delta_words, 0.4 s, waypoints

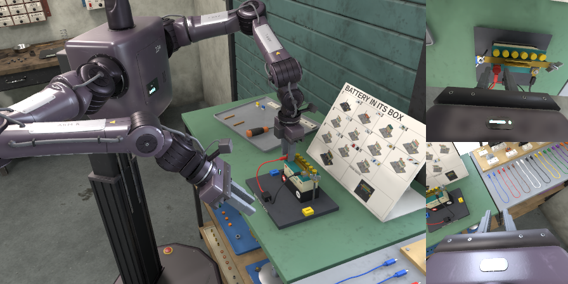R 34 548 612, 70 71 -4, -5 0 -100, 26. L 189 675 986, 0 100 0, 34 0 -94, 29. Base. Camera 814, -4 52 85, 100 8 0

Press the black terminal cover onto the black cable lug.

R left 1 down 1 tipaway 0 L up 2 away 2 tipaway 0 B500500500
